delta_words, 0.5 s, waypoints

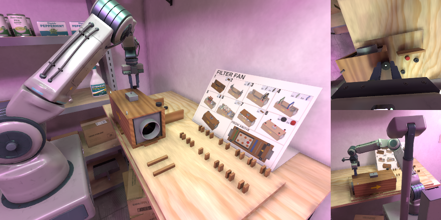R -185 240 851, 0 100 0, 91 0 41, 25. Base. Camera 416, -2 42 91, 100 4 0

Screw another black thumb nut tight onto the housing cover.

R down 1 cw 64 close 25 B500500500
